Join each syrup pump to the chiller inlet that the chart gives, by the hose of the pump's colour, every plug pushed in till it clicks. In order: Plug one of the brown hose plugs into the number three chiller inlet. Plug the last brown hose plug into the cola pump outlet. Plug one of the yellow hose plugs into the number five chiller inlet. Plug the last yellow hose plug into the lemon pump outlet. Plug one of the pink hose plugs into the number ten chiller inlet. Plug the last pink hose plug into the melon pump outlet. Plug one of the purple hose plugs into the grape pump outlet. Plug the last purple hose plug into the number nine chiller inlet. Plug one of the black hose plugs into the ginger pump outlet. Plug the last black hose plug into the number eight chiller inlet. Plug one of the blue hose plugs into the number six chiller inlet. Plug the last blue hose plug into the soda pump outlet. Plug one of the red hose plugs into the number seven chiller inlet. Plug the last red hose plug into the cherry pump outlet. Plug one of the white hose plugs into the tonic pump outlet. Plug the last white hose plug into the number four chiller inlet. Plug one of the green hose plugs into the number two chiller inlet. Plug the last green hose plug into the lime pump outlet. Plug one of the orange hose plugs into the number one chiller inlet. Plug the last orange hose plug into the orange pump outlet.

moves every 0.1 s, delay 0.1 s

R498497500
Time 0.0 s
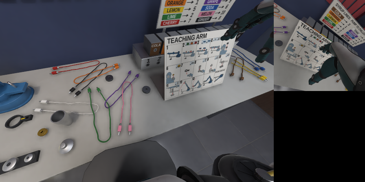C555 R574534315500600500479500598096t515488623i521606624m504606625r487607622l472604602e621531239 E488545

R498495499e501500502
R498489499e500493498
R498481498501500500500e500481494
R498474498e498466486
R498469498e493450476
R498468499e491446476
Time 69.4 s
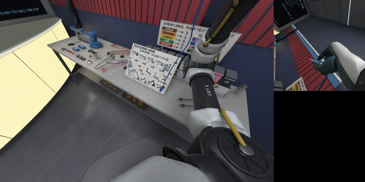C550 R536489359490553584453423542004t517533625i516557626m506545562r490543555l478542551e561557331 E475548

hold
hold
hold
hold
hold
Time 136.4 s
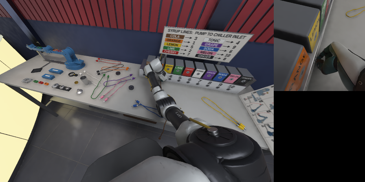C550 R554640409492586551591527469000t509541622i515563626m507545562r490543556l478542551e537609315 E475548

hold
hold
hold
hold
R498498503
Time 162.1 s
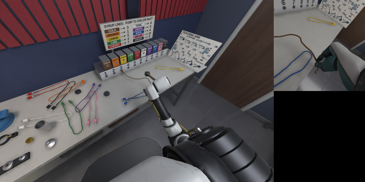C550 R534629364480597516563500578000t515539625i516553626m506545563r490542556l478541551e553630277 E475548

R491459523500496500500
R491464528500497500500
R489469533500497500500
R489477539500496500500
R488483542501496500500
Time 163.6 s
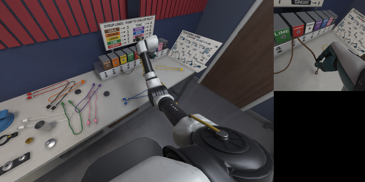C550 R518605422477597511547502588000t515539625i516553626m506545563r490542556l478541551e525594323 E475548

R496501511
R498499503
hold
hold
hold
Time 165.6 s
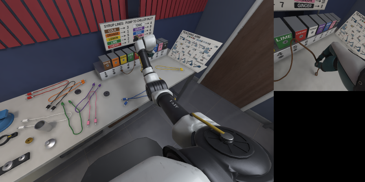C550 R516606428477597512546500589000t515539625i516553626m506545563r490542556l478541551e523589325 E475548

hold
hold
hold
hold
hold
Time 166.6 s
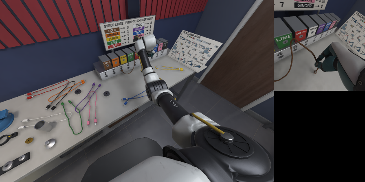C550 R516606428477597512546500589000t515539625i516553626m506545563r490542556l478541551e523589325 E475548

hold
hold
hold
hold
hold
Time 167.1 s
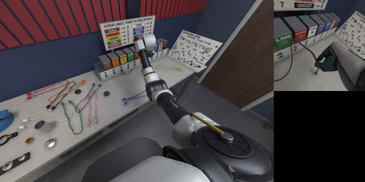C550 R516606428477597512546500589000t515539625i516553626m506545563r490542556l478541551e523589325 E475548

hold
hold
hold
hold
hold
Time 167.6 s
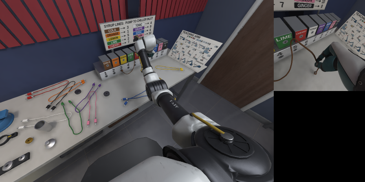C550 R516606428477597512546500589000t515539625i516553626m506545563r490542556l478541551e523589325 E475548

hold
hold
hold
hold
hold
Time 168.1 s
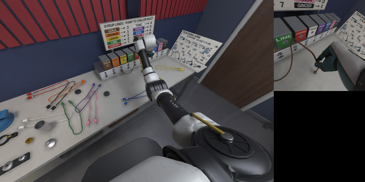C550 R516606428477597512546500589000t515539625i516553626m506545563r490542556l478541551e523589325 E475548

hold
hold
hold
hold
hold
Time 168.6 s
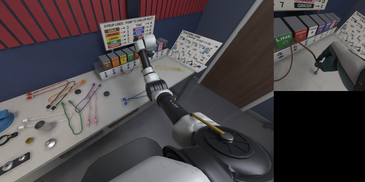C550 R516606428477597512546500589000t515539625i516553626m506545563r490542556l478541551e523589325 E475548

R501504498500495500500
R502511498500490500500
R504518495500484500500
R504520492500480500500
R505522488500478500500
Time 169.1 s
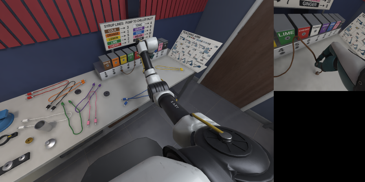C550 R517610427476597509535500594000t515539625i516554626m506545563r490542556l478541551e526592324 E475548

R506521486500477500500
R507520484500477500500
R507519483500478500500
R506519481500478501500
R506519480500478501500
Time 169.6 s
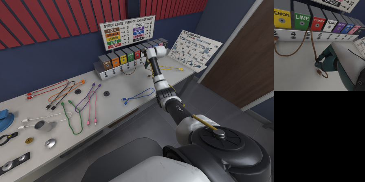C550 R520622421475597499497500600000t515539625i516554626m506545563r490542556l478541551e538599320 E475548

R506519479500477500500
R506518479500477500500
R505518479499478500500
R505518479499478501500
R505519479500478501500
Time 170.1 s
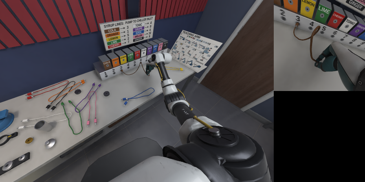C550 R523632411477597489459501591000t515539625i516554626m506545563r490542556l478541551e549603316 E475548

R505518479500478500500
R504518479500478500500
R503517480500479500500
R502513483500483500500
R502508488499488500500
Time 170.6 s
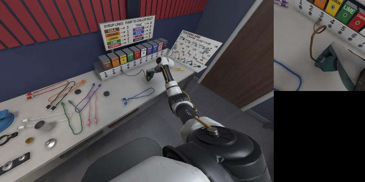C550 R525642401482597481428500569000t515539625i516554626m506545563r490542556l478541551e554603315 E475548

R501503493500494500500
hold
R500498498500500500500
hold
hold
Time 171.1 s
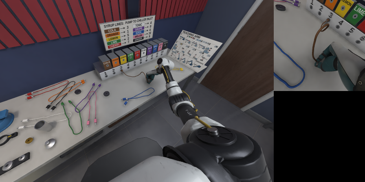C550 R526645398485597479421500561000t515539625i516554626m506545563r490542556l478541551e554603315 E475548

Rt502524490r500501500
Rt501515494i503485494m500499503r500500502l500499501
Rt500499498i500501499m500498507r500499504l501498506
Rt499488499i498513499m500499507r500499506l501498505
Rt499486499i498515499m500500506r500499504
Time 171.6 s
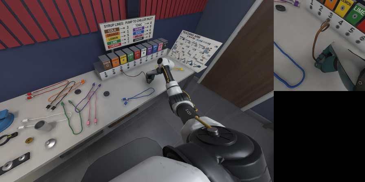C550 R526645398484596479421501561000t516537625i517555626m506543568r490542559l479540554e554603315 E475548

Rt499488500i498513500m500500505l500500502
Rt500495500i500505500r500500502
Rt500499500r500500502l500500502
Rr500500502
Rr500500502l501500502
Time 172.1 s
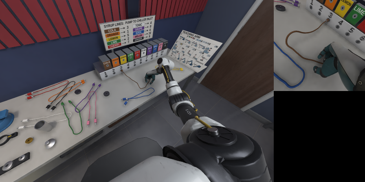C550 R526645398484596479421501561017t515525624i515569625m507543574r490541564l478539558e554603315 E475548

R499497499
R499492499r500499501
R499488498
R500489498
hold
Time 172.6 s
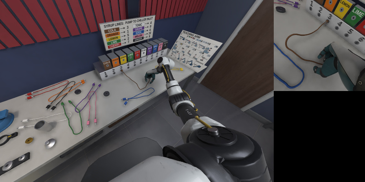C550 R525642398484597479421500561016t515525624i516569625m507543574r490540566l479539559e554603315 E475548

hold
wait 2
R499488498
R500478499
R501467499500500500500
R503462500
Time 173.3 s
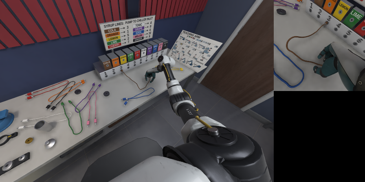C550 R526638398485597479421501561016t515525624i516569625m507543574r490540566l479539560e555602316 E475548

R515453503500502499500
R529446508500505497500
R540444509500508495500
R544445509501510495500
R545447508503511496500
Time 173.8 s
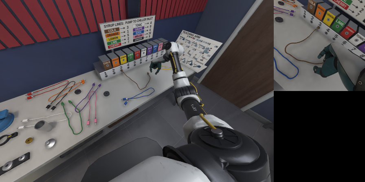C550 R536616401487597480425503566016t515525624i516569625m506543574r490540566l479539560e560592320 E475548

R546447508504512496500
R545447507505513497500
R543449505505513498500
R534459503504511499500
R523472501503508499500
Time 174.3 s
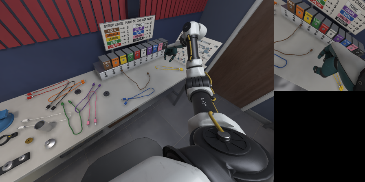C550 R559590405489599489440502580016t515525624i516569625m507543574r490540566l479539560e569579323 E475548

R511485500
hold
hold
R499498498
hold
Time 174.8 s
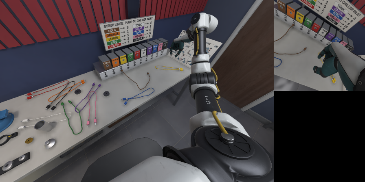C550 R565583406489599492446501584016t515525624i516569625m507543574r490540566l479539560e571575323 E475548

R501501498499504500500
R503506500497510500500
R506513501494518500500
R508520503492526500500
R510524503492531500500
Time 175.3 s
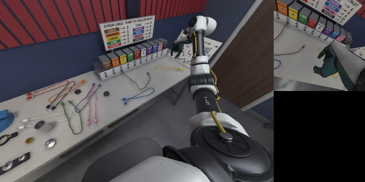C550 R567586407488599489457504590016t515525624i516569625m506543574r490540566l479539560e571576323 E475548

R511525503493533500500
R512525503495533500500
R512526502496534500500
R512526502497534500500
R511526502499533500500
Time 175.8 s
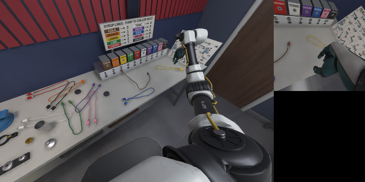C550 R572599409479597487512516598016t515525624i516569625m506543574r490540566l479539560e571585320 E475548

R510525502501531500500
R509522501503528500500
R507515499502520500500
R503507499501510500500
hold
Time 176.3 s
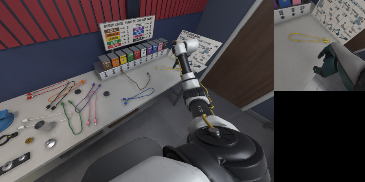C550 R578612411475597500559515580016t515525624i516569625m506543574r490540566l479539560e570593316 E475548

hold
hold
B501501501
B506507508
R499498498 B515519521
R496498499500500499500 B524532535
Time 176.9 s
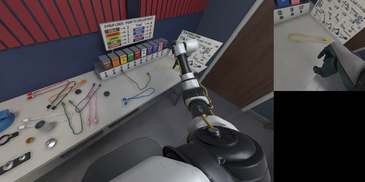C550 R577612411475597500559515579016t515525624i516569625m507543574r490540566l479539560e568593317 E475548

B530540544
B532542546
R498498500 B529537541
B521527530
B510513515
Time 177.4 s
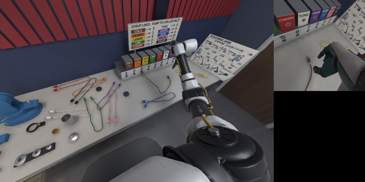C550 R578612411476597500559515579016t515525624i516569625m506543574r490540566l479539560e571593315 E475548

hold
hold
hold
hold
hold
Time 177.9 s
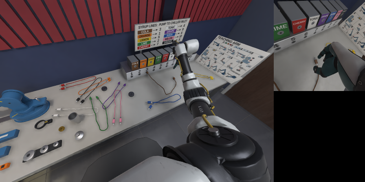C550 R578612411475597500559515579016t515525624i516569625m506543574r490540566l479539560e569593316 E475548

hold
hold
hold
R503505499502507500500
R505513500504516500500
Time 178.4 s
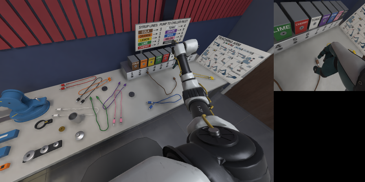C550 R578612411476597500559515579016t515525624i516569625m507543574r490540566l479539560e569593316 E475548

R507523500507524500500
R510528499510530500500
R511532498513532501500
R513533497516532501500
R512535496519530501500
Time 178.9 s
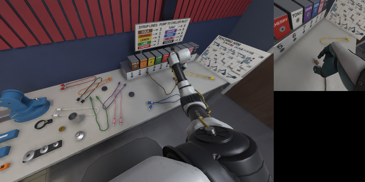C550 R582624412480595522586507550016t515525624i516569625m506543574r490540566l479539560e568601311 E475548

R510533495521527501500
R506527495518520502500
R503518496513513502500
R501508497507506501500
R500503498503502501500
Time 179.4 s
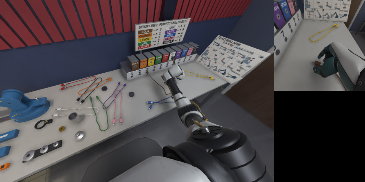C550 R587639412493583555599500513016t515525624i516569625m507543574r490540566l479539560e566612302 E475548

hold
hold
hold
R504504499500501499500
R508510500
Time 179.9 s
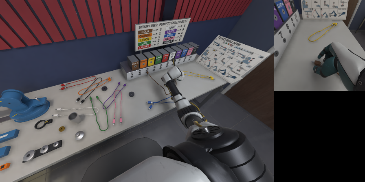C550 R587640412493582557599500511016t515525624i516569625m507543574r490540566l479539560e566612301 E475548

R506515500
R502513499
R500510498
R500505498
hold
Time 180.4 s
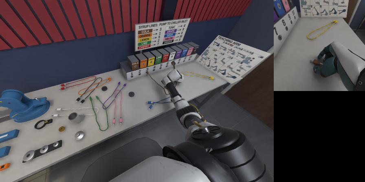C550 R590647413494582557599500511016t515525624i516569625m506543574r490540566l479539560e565613301 E475548

R499499499
R499498499
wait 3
Rt500504500i500496500
hold
Rt500504500i500496500
Rt500504500i500496500
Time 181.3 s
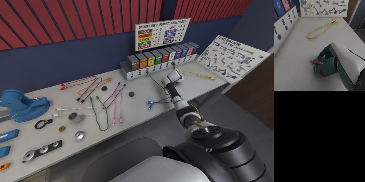C550 R590648413494582557599500510012t515528624i516566625m507543574r490540566l479539560e564613301 E475548

Ri500496500
Rt500503500i500496500
Rt500504500i500495500
Ri500495500
Rt500501500i500499500
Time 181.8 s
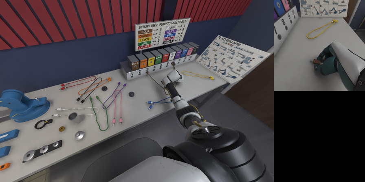C550 R590648413494582557599500510005t515532624i516561626m506543574r490540566l479539560e564613301 E475548

Rt501513496i502487495m500500499r500500499l500500499
Rt503525489i505475488m500500497r500500497l500500497
Rt504533484i507468483
Rm500500497r500500497l501501497
Rt504532485m500500497r500500497
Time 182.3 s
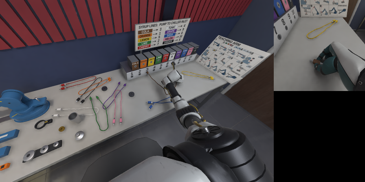C550 R590648413494582557599500510002t515534624i516558625m507544572r490540564l479539558e564613301 E475548

Rm500500497l501501498
Rm500500497r500500497l500500498
hold
Rm500500497r500501497l500500498
R499492499
R499480499500500499500m500500497r500501498l500501498
R492467499500500498500
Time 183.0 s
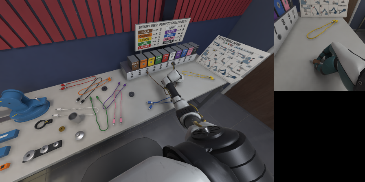C550 R590647413494582557599500510002t515535624i516558625m507544566r490541558l479540553e564613301 E475548

R480459500499501497500
R465460500m500501499r500501499l500501499
R454468500498500500500
R448478498497498503500
R446484498497497505500
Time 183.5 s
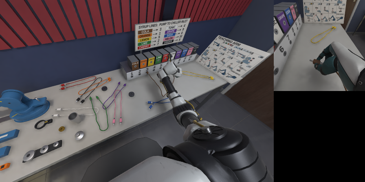C550 R578631413497583556599497510002t515535624i516558625m507545563r490542556l478542551e558612305 E475548

R446486496497496505500
R446488496497496506500
R446488495497495506500
R446488494497494507500
R446488493497494507500
